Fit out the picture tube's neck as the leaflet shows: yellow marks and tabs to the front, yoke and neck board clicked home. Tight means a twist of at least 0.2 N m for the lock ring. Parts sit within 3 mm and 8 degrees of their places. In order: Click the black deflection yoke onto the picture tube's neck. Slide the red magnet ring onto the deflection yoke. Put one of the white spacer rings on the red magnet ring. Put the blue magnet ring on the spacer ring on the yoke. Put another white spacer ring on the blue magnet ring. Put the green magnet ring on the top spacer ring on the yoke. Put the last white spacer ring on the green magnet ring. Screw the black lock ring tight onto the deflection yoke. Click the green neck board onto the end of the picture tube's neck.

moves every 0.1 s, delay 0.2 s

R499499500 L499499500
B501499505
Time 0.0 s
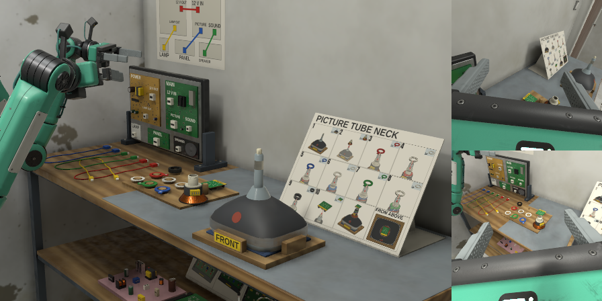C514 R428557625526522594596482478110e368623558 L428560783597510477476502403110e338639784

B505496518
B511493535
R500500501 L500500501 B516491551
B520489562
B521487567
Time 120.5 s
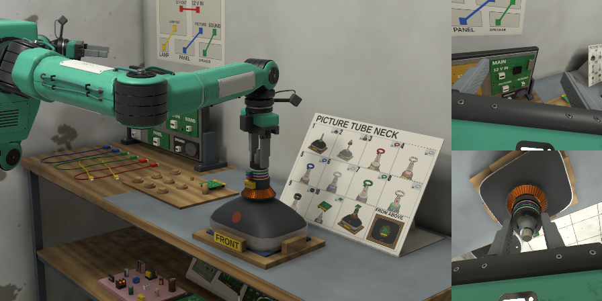C514 R520609643500600499532499405043e458557573 L402560816599510513513502401110e317639784

R497499500501560500500e501497500
R498499500502559500500
R498499501502560500500
R498499501501560500500
R498499501501560499500
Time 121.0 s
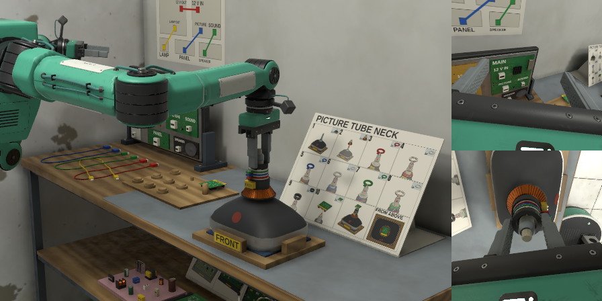C514 R520609643499600499425499434043e459557573 L402560815599510513513502401110e317639784

R498499501501559499500
R498499501501550499500
R498499501501538499500
R498499501501523499500
hold
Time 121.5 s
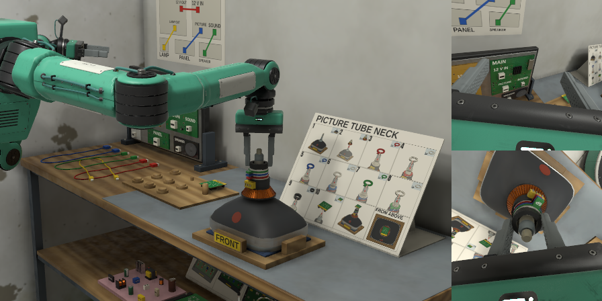C514 R520610643499600500401499517043e459557573 L402560815599510513513502401110e317639784

hold
hold
R498499500500500500500
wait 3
R499499501500500500510
hold
hold
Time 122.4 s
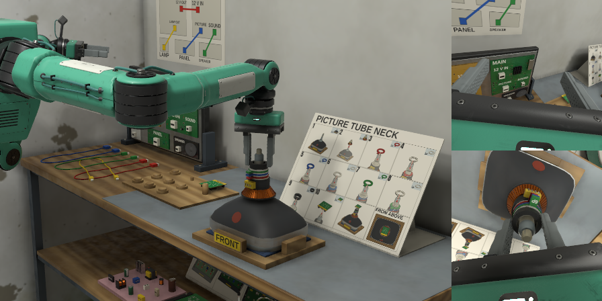C514 R520610643500600500405500530043e458557573 L402560816599510513513502401110e317639784

hold
R498498500500497499500
R498498500500486499500
R498498500500472500500
R499499500500457500500
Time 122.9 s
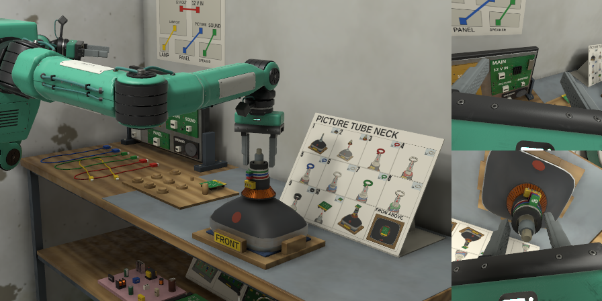C514 R520610643500600500404500529053e458557573 L402560815599510513513502401110e317639784

R499499501499446500500
R499499500499442499500
R498499500500440499500
R498498500500441500500
R498498500499441500500
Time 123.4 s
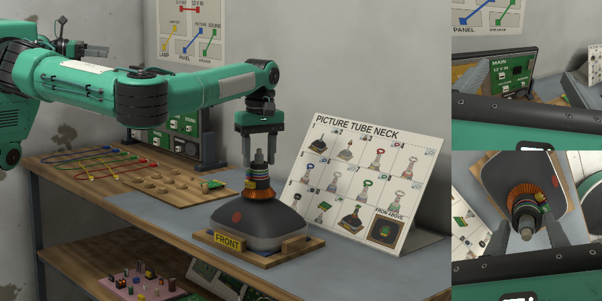C514 R520610643500600500412500453053e459557573 L402560815599510513513502401110e317639784

R499499500499440499500
R499499500500440499500
R499498500500441500500
R498498500500440500500
R498499501500440500500
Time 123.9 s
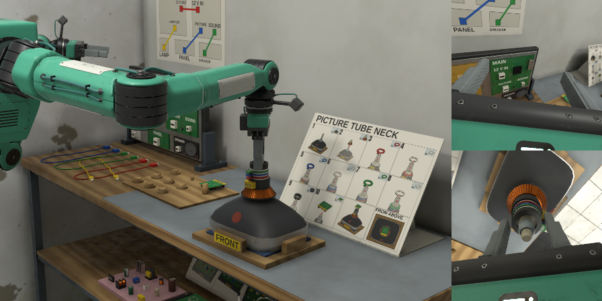C514 R520610643500600500499500400053e458557573 L402560816599510513513502401110e317639784

R499499500499440499500e501497500
R499499500499441499500
R499498500500440500500
R498499500500440500500
R499499500500440500500
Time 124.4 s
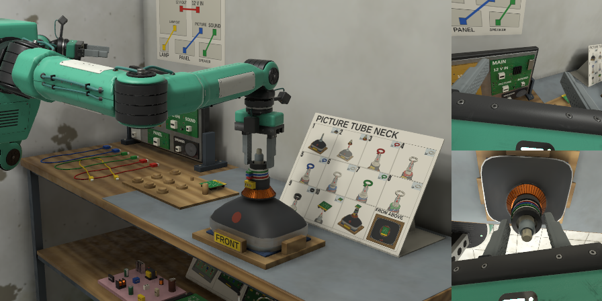C514 R520609643500600500588500452053e458557573 L402560815599510513513502401110e317639784

R498498500499441499500
R498498501499441499500
R499498500500440500500
R499499500500442500500
R499499500499453500500
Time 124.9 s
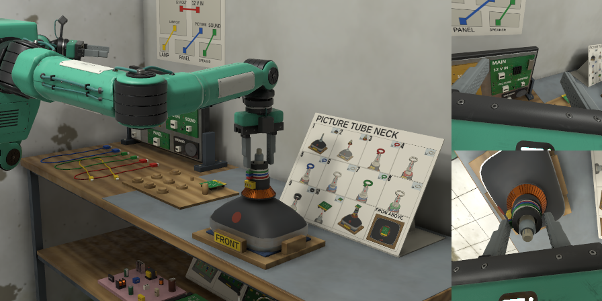C514 R520609643500600500584500554053e458557573 L402560815599510513513502401110e317639784

R498499500499466500500
R498499501500482500500
hold
hold
R499498500500500500460
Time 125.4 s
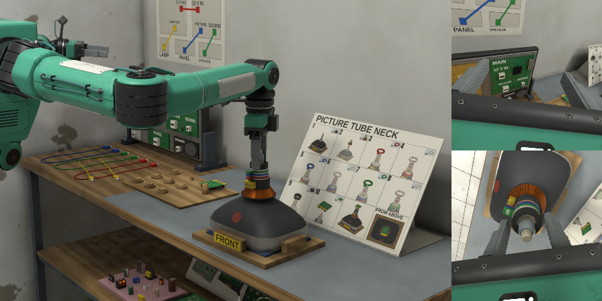C514 R520610643500600500525500597053e458557573 L402560815599510513513502401110e317639784

R499498500500500500460
R499498500500500500460
R499498500500501500490
R499498500500501500490
R499498500500508500490
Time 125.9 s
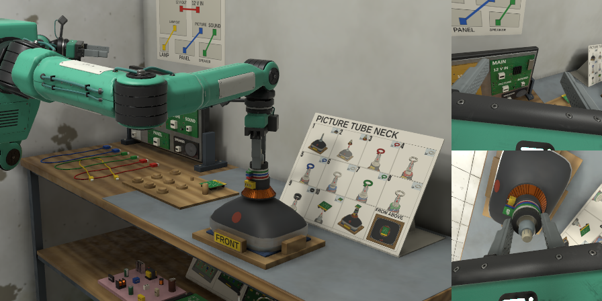C514 R520610643500600500525500597042e458557573 L402560815599510513513502401110e317639784

R499498500500519500500
R499499500500534500500
R499499500500547500500
R499499500500555500500
R499499500500557500500
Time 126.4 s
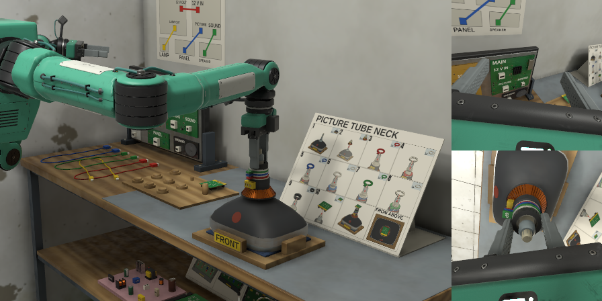C514 R520610643500600500550500587042e458557573 L402560815599510513513502401110e317639784

R499499500500557500500e501497500
R498499500501558500500
R498499500501557500500
R498499500500557500500
R498499500500558500500
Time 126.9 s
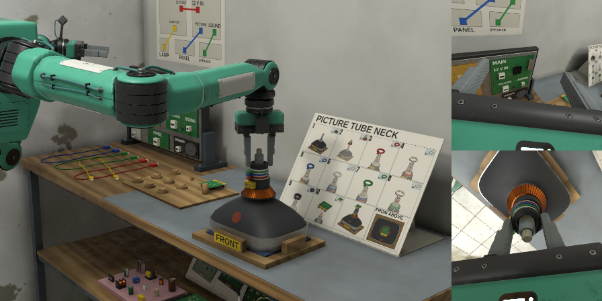C514 R520610643500600500600500493042e458557573 L402560816599510513513502401110e317639784

R498499500501557500500
R498499500501557500500
R498499500501557501500
R498499500501558501500
R498499500501557500500
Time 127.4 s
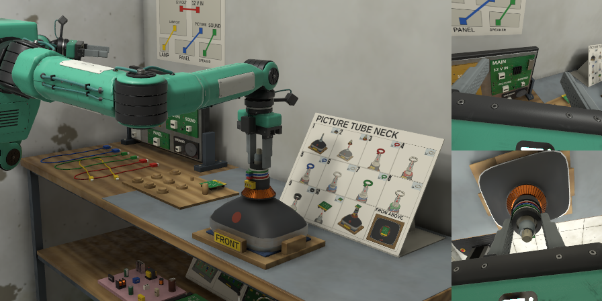C514 R520610643501600500554499416042e458557573 L402560816599510513513502401110e317639784

R498499500501557500500
R498499501502558500500
R498499501502558500500
R498499501501557500500
R498499501501553499500
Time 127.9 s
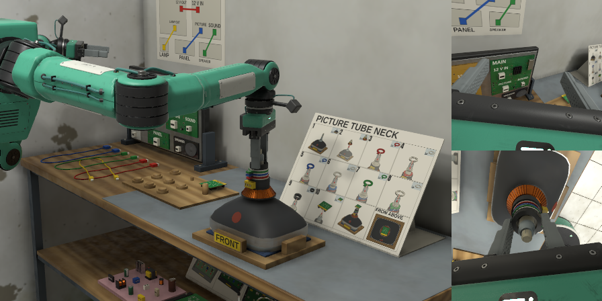C514 R520610643500600499454499411042e459558573 L402560815599510513513502401110e317639784

R498499501501545499500
R498499501501536499500
R498498501501527499500e501496500
R498498501501520499500
R498498501501515499500
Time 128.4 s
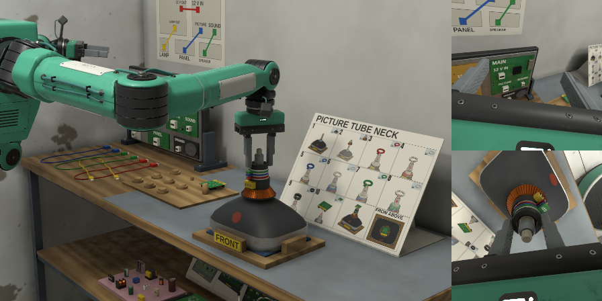C514 R520610643499600499403499477042e459558573 L402560815599510513513502401110e317639784

R498498501500510499500
hold
hold
R498498501501502499530
hold
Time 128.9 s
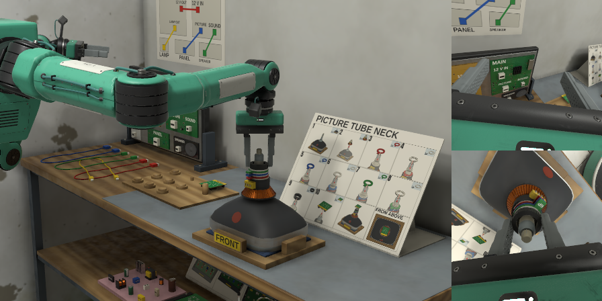C514 R520610643499600499400499499042e459557573 L402560815599510513513502401110e317639784

hold
R499499500500500500500
hold
hold
hold
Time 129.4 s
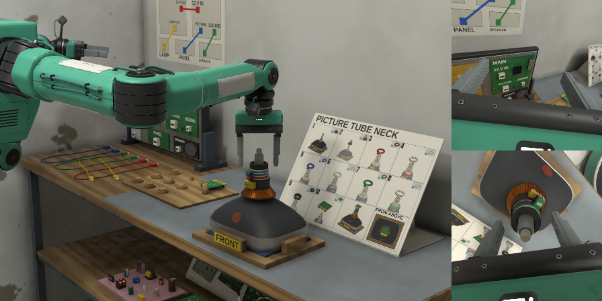C514 R520610643500600500400500500072e458557573 L402560816599510513513502401110e317639784

R499497500
R499490500
R498481501
R497472505
R495468511500499499500
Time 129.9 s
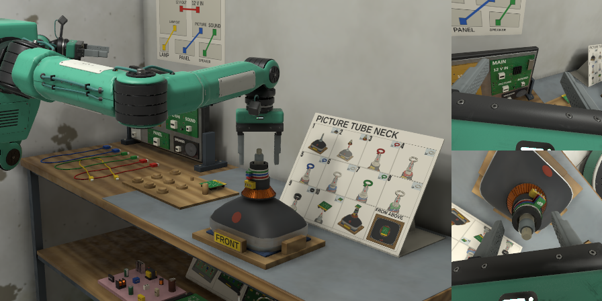C514 R520608643499600500400499500072e458557573 L402560815599510513513502401110e317639784

R492476524500495500500
R489488537500488501505
R487500547501476501500
R487508549503465501500
R487511545504458501500
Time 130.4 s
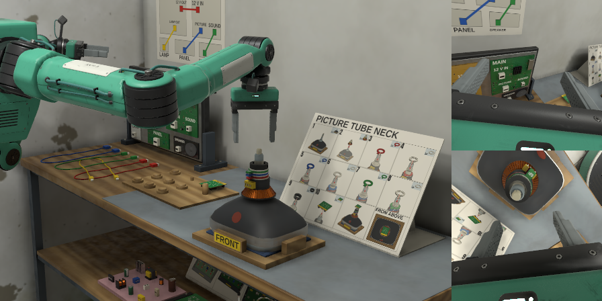C514 R517597655499600501401499487077e463558578 L402560815599510513513502401110e317639784

R487510541505455501500
R488509539505454500500
R489509539505454499500
R489510539506454498500
R488510539506454498500e511507525
